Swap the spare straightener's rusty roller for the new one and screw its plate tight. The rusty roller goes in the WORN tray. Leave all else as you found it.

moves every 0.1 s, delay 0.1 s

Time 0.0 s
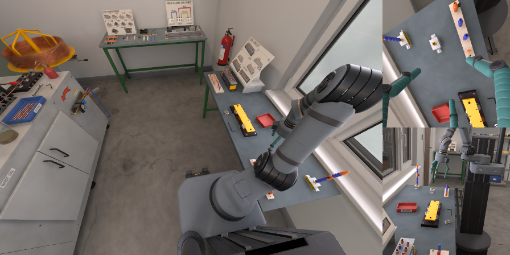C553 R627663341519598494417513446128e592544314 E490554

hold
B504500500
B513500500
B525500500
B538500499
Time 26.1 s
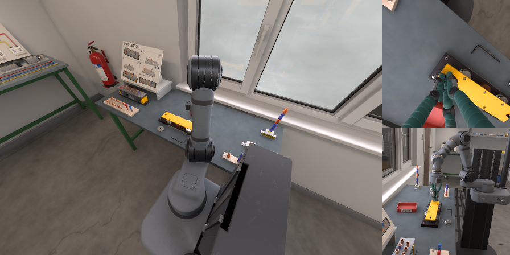C548 R511652386500600500443500418007e512542340 E441549

R500500501500442500500
R500500501501441499500
R500500501501441499500
R500500501500442499500
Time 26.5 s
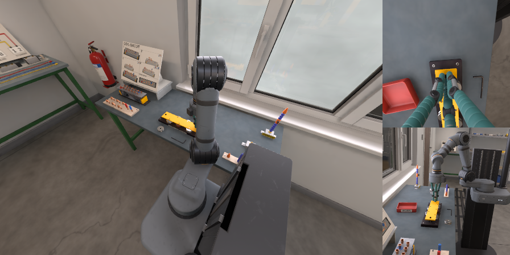C548 R511652386500600500527500404007e515542340 E441549

R500500501500455500500
R500500501501478500500
R500500501501494500500
hold
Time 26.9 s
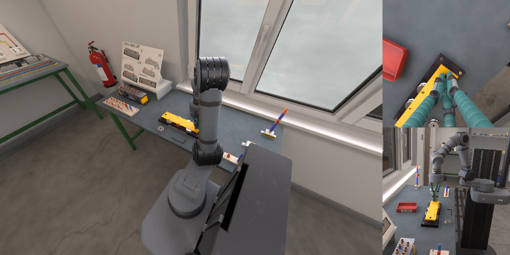C548 R511652386500600500578500438007e516542339 E441549

hold
R500500501500501500511
hold
hold
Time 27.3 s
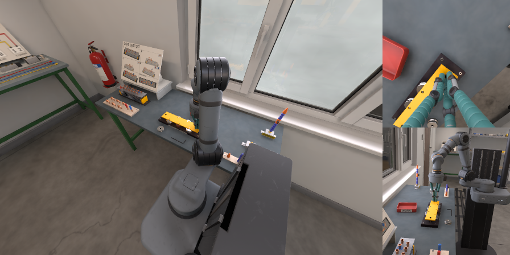C548 R511652386500600500579500438008e517542339 E441549

hold
hold
hold
R500500499500513500500
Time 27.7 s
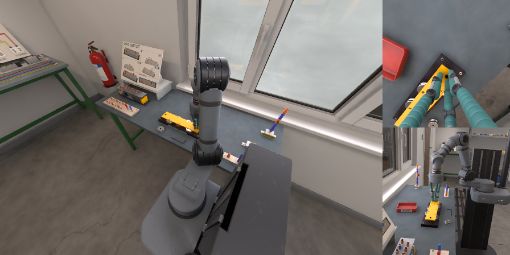C548 R511652386500600500578500438018e516542339 E441549

R500500500500536500500e500500499
R500500500500553500500
R500500500500558501500
R500501500500558501500
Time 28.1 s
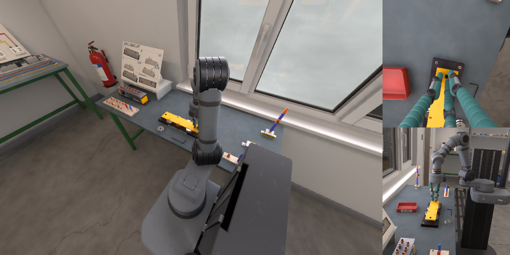C548 R511651386500600500533500406018e516542339 E441549

R500501500500558500500
R500500500500558500500
R500499500500558500500
R500500500500558501500
